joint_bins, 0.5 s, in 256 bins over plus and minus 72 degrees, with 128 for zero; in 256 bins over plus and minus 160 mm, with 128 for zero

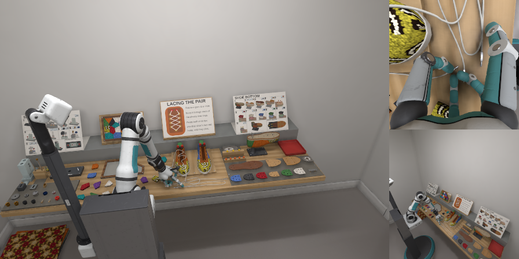R joints 18 27 133 -73 18 -67, 451 -202 8, 14 -36 -92, -45 81 -38, 12, tips 0 -15 132, 89 -29 145, 9 10 131, -9 12 133, -89 -29 145. Torso joints 693. Base. Camera -833 -279 1203, 85 -6 -53, -10 -99 -5

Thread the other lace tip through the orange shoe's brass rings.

129 120 130 146 129 121 27 128 128 128 134 126 125 126 126 127 128 128 128 123 126 125 128 128 128 128
